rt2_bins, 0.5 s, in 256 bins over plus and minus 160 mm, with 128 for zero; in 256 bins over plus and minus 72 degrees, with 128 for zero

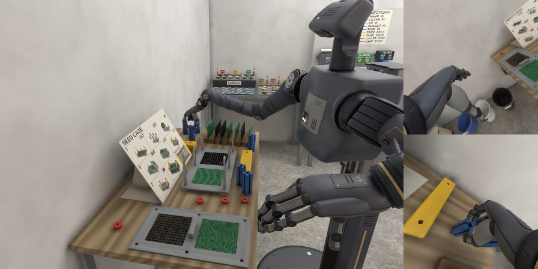R 533 -636 97, 0 0 -100, 92 -38 0, 38, tips 15 20 124, 24 73 125, 6 74 125, -10 40 66, -22 39 60. L 360 470 342, 29 -9 -95, -91 27 -30, 96, tips 15 12 123, 21 -106 124, 4 -106 125, -13 -107 122, -28 -104 102. Base. Camera 522 769 647, -3 -92 -40, -100 5 -3

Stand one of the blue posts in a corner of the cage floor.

0 128 128 123 128 128 128 194 128 132 128 128 122 128 128 123 128 128 128 128 128 128 128 128 128 128 128 128 128 0 128 128 128 128 128 128 128 128 128 128 128 128 128 128 128 128 128 128
